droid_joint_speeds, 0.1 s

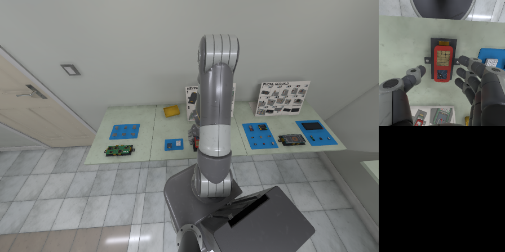R joints 27 35 1 135 -7 12 -90, 385 -159 82, 0 0 -100, 42 91 0, 71, tips 0 -50 176, 30 45 178, 0 45 178, -30 45 178. Torso joints 858. Base. Head -28 55. Camera 4 123 916, 51 -27 -82, -47 -88 0

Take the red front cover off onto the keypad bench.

[-0.03, 0.22, -0.02, -0.06, 0.03, -0.18, 0.07, 0.57, 0.000, 0.000, 0.000, 0.000, -0.011, 0.001, 0.000, -0.011, 0.001, 0.000, -0.011, 0.001, 0.000, 0.000, 0.000, 0.00, 0.00, 0.00]
